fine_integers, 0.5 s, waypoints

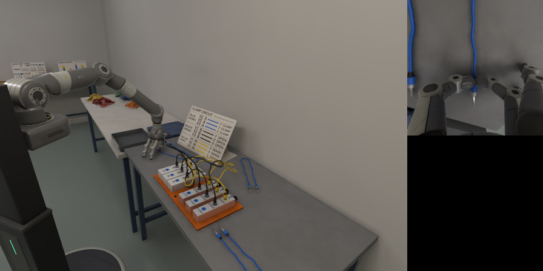R 672 -194 872, -4 0 -100, -98 17 4, 0, tips 0 -13 158, 30 101 173, 0 9 161, -30 103 173. Base. Camera -526 -967 1619, 86 32 -41, 36 -93 3
67204,-19436,87192,20075,-23800,-457,0,0,-1344,15800,3034,10107,17309,0,893,16067,-3034,10255,17307,0,0,0

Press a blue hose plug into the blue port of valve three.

67313,-19448,92126,20116,-23859,-336,0,0,215,14743,3034,9462,17639,0,-1618,14160,-3034,9653,17542,41,0,11
